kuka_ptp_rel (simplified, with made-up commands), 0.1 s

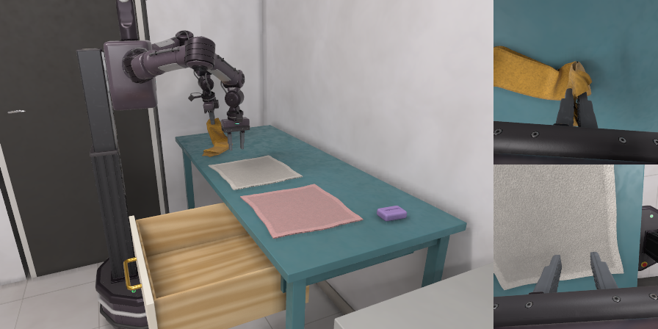R joints 108 54 -126 113 -67 2 56, 429 -255 927, 0 0 -100, -100 0 0, 40. L joints 108 26 -119 117 -75 -4 156, 421 133 954, 16 18 -97, 36 91 22, 5. Torso joints 774. Base. Camera 17 -1658 1383, 29 89 -35, 95 -32 -3

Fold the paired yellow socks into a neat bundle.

L: PTP_REL {A1 -0.06, A2 -6.72, A3 -0.98, A4 -1.32, A5 -0.01, A6 -0.10, A7 2.02}
L: GRIP(1.4)
